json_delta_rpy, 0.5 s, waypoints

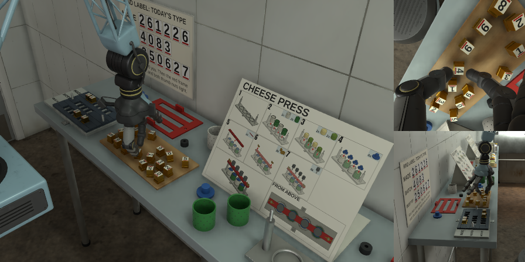R 513 54 55, 3 3 -100, 85 53 4, 23, tips 0 -24 176, 30 121 161, 0 22 178, -30 124 157. Camera -25 -728 735, 59 58 -56, 71 -71 1

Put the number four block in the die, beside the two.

{"arm": {"position": {"x": 0.0, "y": 0.5, "z": -14.4}, "rotation": {"roll": 0.0, "pitch": -0.1, "yaw": 0.0}, "grip": 0.14, "thumb": {"thumb_x": 0.0, "thumb_y": 0.8, "thumb_z": -0.3}, "index": {"index_x": 0.0, "index_y": 4.3, "index_z": -4.2}, "middle": {"middle_x": 0.0, "middle_y": -0.7, "middle_z": -0.1}, "ring": {"ring_x": 0.0, "ring_y": -0.3, "ring_z": 0.2}}}
